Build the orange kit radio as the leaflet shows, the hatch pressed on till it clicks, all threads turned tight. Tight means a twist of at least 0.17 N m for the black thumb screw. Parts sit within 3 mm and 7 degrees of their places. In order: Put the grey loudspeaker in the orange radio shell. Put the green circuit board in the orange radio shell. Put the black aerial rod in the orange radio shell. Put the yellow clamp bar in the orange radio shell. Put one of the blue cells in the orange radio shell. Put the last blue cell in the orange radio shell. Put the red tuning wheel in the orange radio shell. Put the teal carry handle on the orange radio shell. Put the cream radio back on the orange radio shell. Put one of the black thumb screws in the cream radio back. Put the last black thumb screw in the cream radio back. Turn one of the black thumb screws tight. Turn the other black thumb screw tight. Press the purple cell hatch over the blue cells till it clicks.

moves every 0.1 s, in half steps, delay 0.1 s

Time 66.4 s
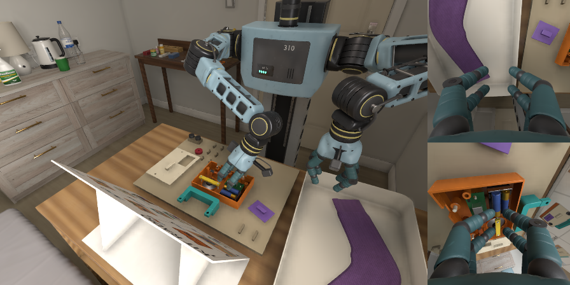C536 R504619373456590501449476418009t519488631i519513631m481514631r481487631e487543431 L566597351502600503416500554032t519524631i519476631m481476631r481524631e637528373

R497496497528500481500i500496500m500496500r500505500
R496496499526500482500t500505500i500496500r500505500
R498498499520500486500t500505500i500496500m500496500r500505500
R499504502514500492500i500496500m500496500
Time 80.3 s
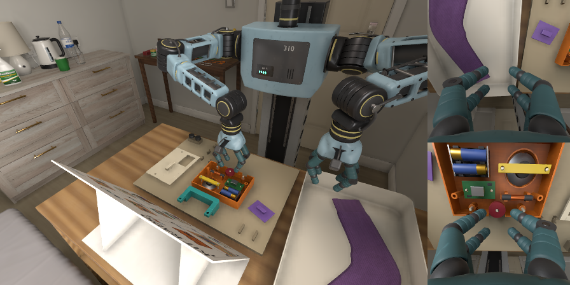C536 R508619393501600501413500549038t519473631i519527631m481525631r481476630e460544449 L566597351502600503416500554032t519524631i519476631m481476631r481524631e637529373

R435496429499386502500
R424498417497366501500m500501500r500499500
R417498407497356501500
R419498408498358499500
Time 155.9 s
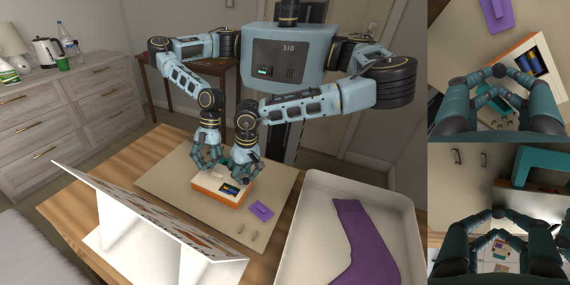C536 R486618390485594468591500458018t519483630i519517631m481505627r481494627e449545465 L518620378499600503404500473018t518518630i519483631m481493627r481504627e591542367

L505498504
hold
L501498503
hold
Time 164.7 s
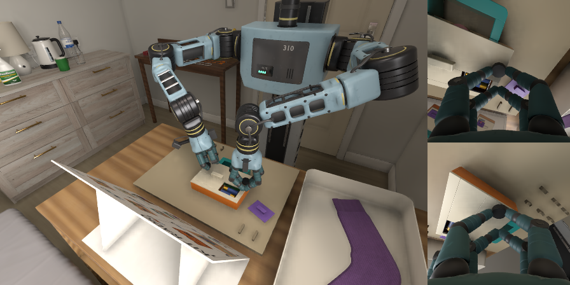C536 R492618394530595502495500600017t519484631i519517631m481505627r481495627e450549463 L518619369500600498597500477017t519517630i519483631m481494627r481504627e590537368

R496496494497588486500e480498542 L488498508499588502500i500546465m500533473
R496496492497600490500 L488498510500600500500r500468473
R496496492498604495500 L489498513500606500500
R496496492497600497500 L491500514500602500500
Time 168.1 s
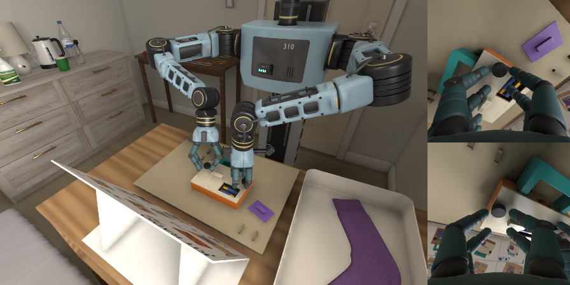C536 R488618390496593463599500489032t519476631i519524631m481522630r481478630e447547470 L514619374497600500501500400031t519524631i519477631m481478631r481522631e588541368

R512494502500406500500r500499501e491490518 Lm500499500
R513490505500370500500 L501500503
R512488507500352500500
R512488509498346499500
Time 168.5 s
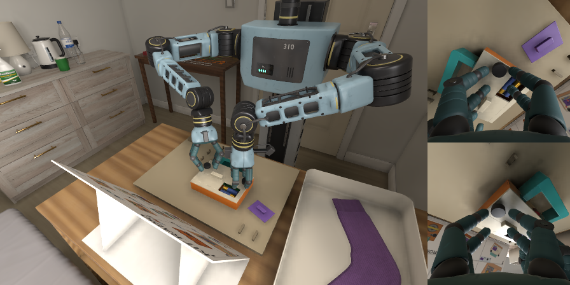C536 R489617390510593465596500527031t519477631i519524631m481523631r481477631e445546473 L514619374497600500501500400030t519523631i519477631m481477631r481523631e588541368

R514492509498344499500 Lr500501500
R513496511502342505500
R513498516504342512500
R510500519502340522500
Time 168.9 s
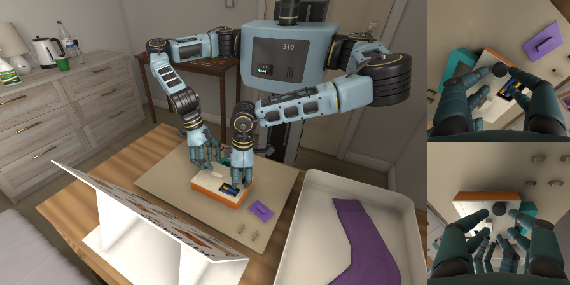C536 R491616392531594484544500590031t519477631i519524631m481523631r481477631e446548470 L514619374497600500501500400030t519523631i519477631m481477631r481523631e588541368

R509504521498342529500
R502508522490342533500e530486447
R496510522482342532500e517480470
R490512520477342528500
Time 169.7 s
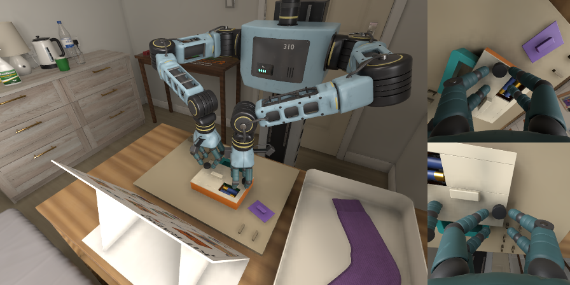C536 R490619398502600505407500536031t519477631i519524631m481523631r481477631e452545460 L514619374497600500501500400030t519523631i519477631m481477631r481524631e588541368

hold
hold
hold
R502498501500502500500t499505501i500494500m500495501r500507500 Lt500495500i500506500m500506500r500495500
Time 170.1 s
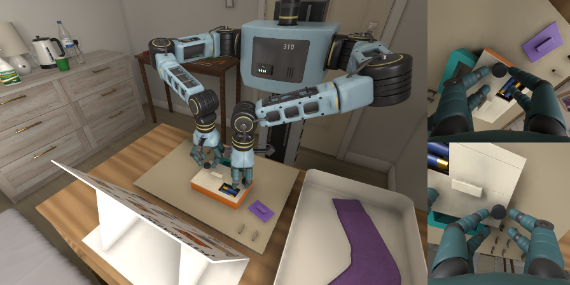C536 R489619398500600503403500524031t519477631i519524631m481523631r481477631e451545461 L514619374497600500501500400030t519523631i519477631m481477631r481524631e588541368

Rt499511501i500488500m500489501r500512500 L502500501501502498500t500489500i500512500m500512500r500488500
R504498501500504500500t500509500i500491500m500492500r500508500 Lt500489500m500511500
Rt500508496i500487495m500488495r500513495 L500500500501504498500t500494498i500510496m500510496r500490496
R503500503500504500500t500519490i500469483m500474485r500527484 L500500500500504500500t500483491i500528484m500524486r500476486
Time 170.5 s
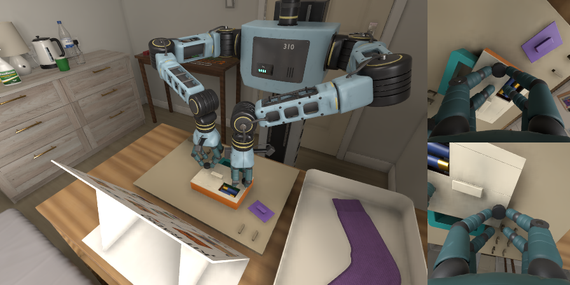C536 R489619398500600503403500525020t519483632i519519632m481515631r481486631e451545461 L514619374498600500501500400020t519518632i519482632m481487631r481514631e588541368

R504500501501508498500t500529482i500456467m500462471r500538470 Lt500472483i500542469m500535473r500465473
R507498498505532498500t500530482i500455466r500532473 L502498501t500471482i500543467m500531474r500469475
R510496495510560495500t500531481i500454465m500468474r500532474 Lt500469482i500545466m500531475r500469476
R511494493516584491500t500531482m500468475
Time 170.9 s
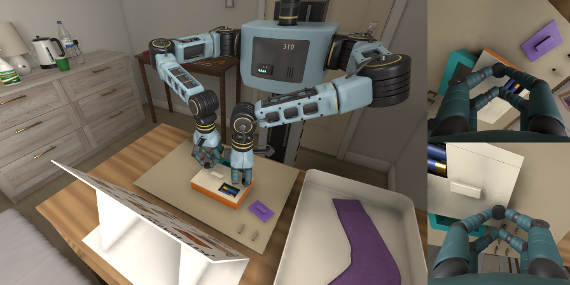C536 R490619398502600504406500534017t518484630i519517631m481505626r481496626e451545460 L514620374498600500499500400017t519517630i519484630m481496626r481505625e588541368

R510494491518598487500
R509494488516602485500
R509494488514600484500
R505496491509574486500
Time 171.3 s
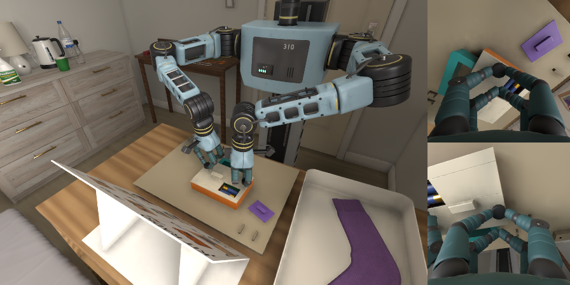C536 R491619396512599510435500576017t518484630i519517631m481505626r481496626e453547458 L514620374497600501499501400017t519517630i519484630m481495626r481505626e588541368

hold
hold
hold
hold
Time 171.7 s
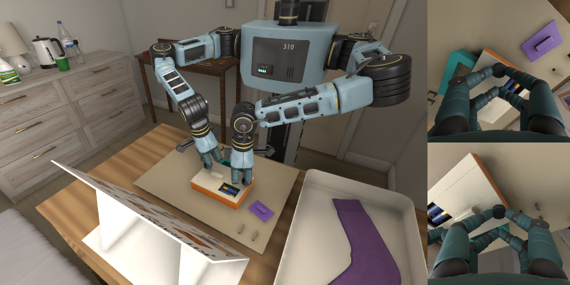C536 R492619395519598509456500590017t518484630i519517631m481505626r481496626e452548459 L514620374497600500499500400017t519517630i519484630m481495626r481505626e588541368

R501498503500500500500
R502498501501506498500
R501496498503532492500e495496507
R500496494503564486500
R499494491503588480500
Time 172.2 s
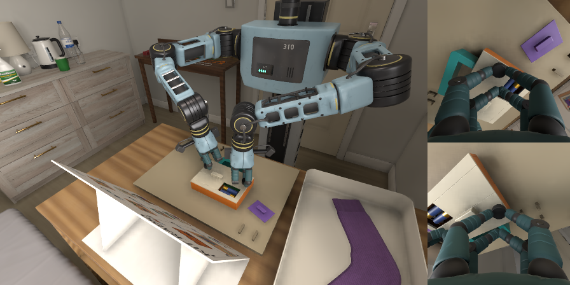C536 R492619395521597509460500592017t518484630i519517631m481505626r481496626e452548460 L514620374498600501499500400017t519517630i519484630m481495626r481505626e588541368

R500494489502600477500
R497494490499604478500
R496496492498600482500
R498496495498574489500
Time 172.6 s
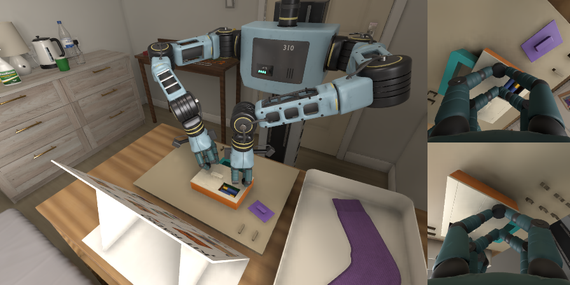C536 R492618393532595497509500600017t518484630i519517631m481505626r481496626e449549465 L514620374498600501499501400017t519517630i519484630m481495626r481505626e588541368

hold
hold
hold
hold
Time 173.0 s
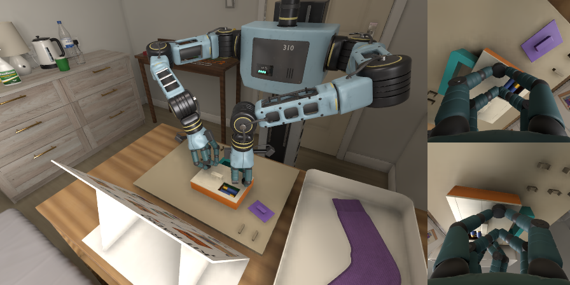C536 R492618392534593486540500592017t518484630i519517631m481505626r481496626e447549470 L514620374498600500499500400017t519517630i519484630m481495626r481505626e588541368

hold
R499498497498534499500
R498498495500566500500
R496498494500592500500
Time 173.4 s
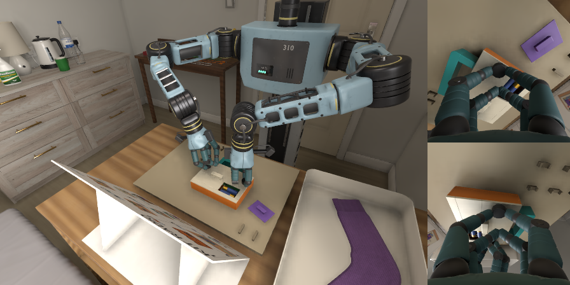C536 R492618392534593484543500590017t518484630i519517631m481505626r481496626e446549470 L514620374498600501499500400017t519517630i519484630m481495626r481505626e588541368

R494498493498600499500
R493496495498604499500
R492496497498602499500
R494496498498576499500e502488494
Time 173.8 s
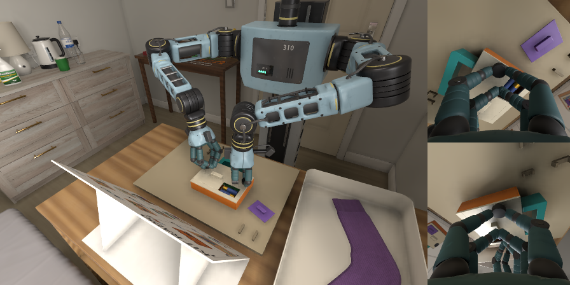C536 R490618390521593470582500557017t518484630i519517631m481505626r481496626e445547473 L514620374497600500499500400017t519517630i519484630m481495626r481505626e588541368

Rt501526487i500459472m500474481r500527481
Rt501525488i500460473m500475483r500525482
R502498501t501528486i499457469m500471479r500529478
Rt501531483i500454464m500468475r500532474
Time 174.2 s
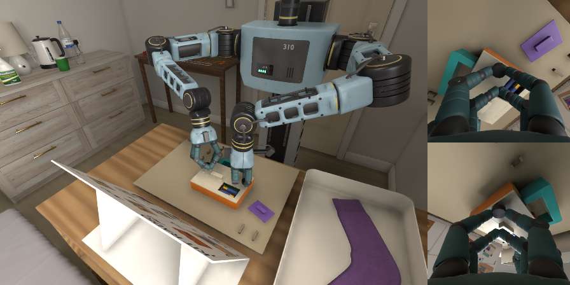C536 R489618390511593464596500529017t518484630i519517631m481505626r481496627e445546473 L514620374498600500499500400017t519517630i519484630m481495626r481505626e588541368

Rt501531482m500468474
R502498501500506500500
R499498502500532500500
R496498500500562500500
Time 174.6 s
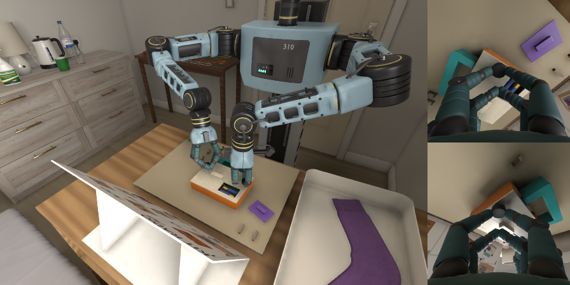C536 R489618390510593464596500528017t518484630i519517631m481505626r481496626e445546473 L514620374498600500499500400017t519517630i519484630m481495626r481505626e588541368

R493498502500586500500
R493498502499592502500
R495498502497570501500
R497498501497542501500
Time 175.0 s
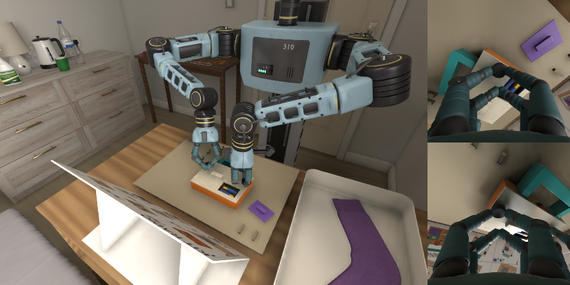C536 R488618390497593464600500491017t518484630i519516631m481505626r481496626e447546470 L514620374497600500499500400017t519517630i519484630m481495626r481505626e588541368

hold
hold
hold
hold
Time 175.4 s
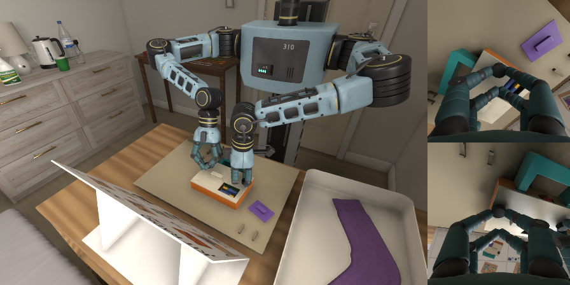C536 R487618390490593464597500474016t518483630i519516631m481505626r481496626e447547468 L514620374497600500499500400017t519517630i519484630m481495626r481505626e588541368

Rt500524488i499463476m500475482r500526482 Lt500476489i501537477m500525483r500476483
Rt500509497i500486494m500491495r500510495 Lt500492497i500514494m500509495r500491495
Rt500499500i500501500m500501500r500499500 Lt500501500i500499500m500499500r500501500
R500498500500504500500t501497500i500503500m500503500r500497500 L501498503500502500500t500503500i500497500m500497500r500503500
Rt501495500i500504500m500504500r500495500 L502498501t500504500i500495500m500496500r500504500
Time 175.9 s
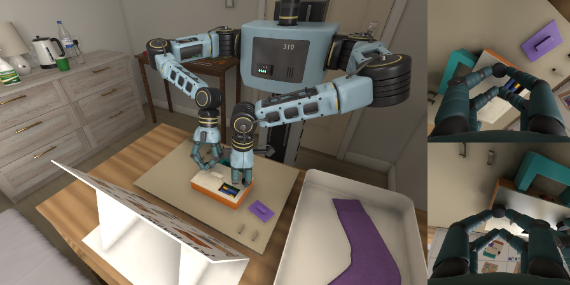C536 R487618390490593464596500473020t518482631i519518631m481507627r481494627e447547468 L514620374497600500499500400021t519519630i519482631m481494627r481507626e588541368

R502496501t501492500i500507500m500512502r500487502 L502496501500500500500t500506500i500494500m500488502r500511502
R501484503500500500500t500495500m500513503r500486503e498486499 L502484501t500506501m500487504r500513504
R501466503t500498500i500503500m500512503r500488503 L502472501t500502501m500488504r500512504
R496442505m500508502r500492502 L502466501500502500500m500492503r500509503
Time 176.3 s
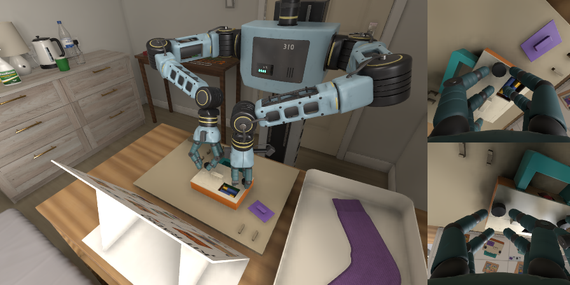C536 R487617390490593464596500472033t519475631i519525631m481518629r481482629e447547468 L514618374498600501499501400033t519525631i519476631m481483629r481517629e588541368

R488428510 L505466498499506502500m500495501
R468436524m500503501r500497501 L511476487500520506500
R446456537 L520484475500538511500m500498500
R416476554 L533492457504564518500r500501500
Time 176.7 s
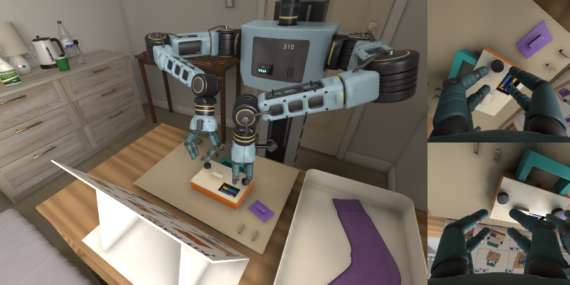C536 R484607392490593464596500473033t518475631i519525631m481524631r481477631e446542471 L515614373496600501493500400032t519524631i519476631m481477631r481523631e590539368

R397490566e475498612 L543496441508586524500e579518482
R391496570 L551498431511598528500
R400498568 L552502430514598526500
R423498553 L546516440513582522500
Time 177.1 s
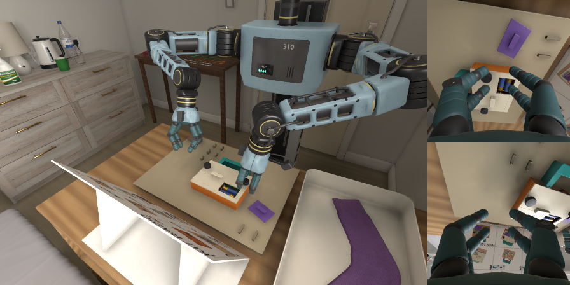C536 R468605402490593464596499473033t518475631i519525631m481524631r481476631e442541488 L521613364486599509450501413032t519524631i519476631m481476631r481524631e602541365

R446500537 L534526455512562515500
R471500521 L520532473507538509500
R486500510 L511528487502520505500
L506520496
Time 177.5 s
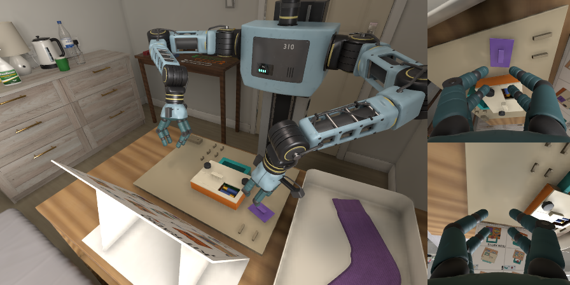C536 R459605407490593464596500473033t518475631i519525631m481524631r481476631e441543499 L526617357483596521425501434032t519524631i519476631m481476631r481524631e608547365

hold
L502506501
hold
hold
